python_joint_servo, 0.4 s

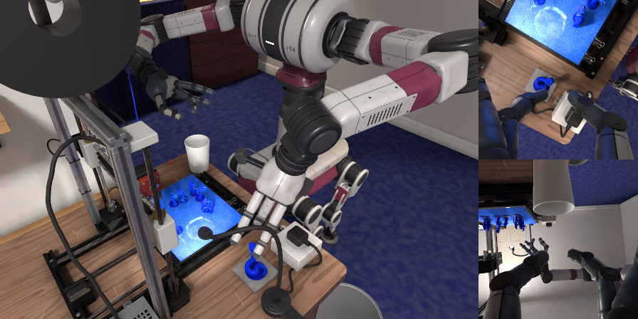R joints 87 48 101 105 133 47 27, 537 -21 941, -10 91 -41, -99 -11 1, 26, tips 0 -23 145, 23 102 129, 0 21 146, -23 102 129. L joints 132 61 54 87 117 67 -137, 625 381 907, 13 -28 -95, -90 -44 1, 27, tips 0 23 144, 23 -100 132, 0 -22 146, -23 -100 132. Torso joints 135. Camera 972 701 1395, -53 -60 -60, -75 66 0
right.servo_j([1.513, 0.837, 1.767, 1.829, 2.313, 0.819, 0.469])
right.gripper.move(0.026)
right.move_thumb(0.000, -0.023, 0.145)
right.move_index(0.023, 0.102, 0.129)
right.move_middle(0.000, 0.021, 0.146)
right.move_ring(-0.023, 0.102, 0.129)
left.servo_j([2.301, 1.065, 0.945, 1.522, 2.040, 1.162, -2.393])
left.gripper.move(0.027)
left.move_thumb(0.000, 0.023, 0.144)
left.move_index(0.023, -0.100, 0.132)
left.move_middle(0.000, -0.022, 0.146)
left.move_ring(-0.023, -0.100, 0.132)
torso.move(0.135)

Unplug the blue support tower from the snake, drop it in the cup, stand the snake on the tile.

finish()
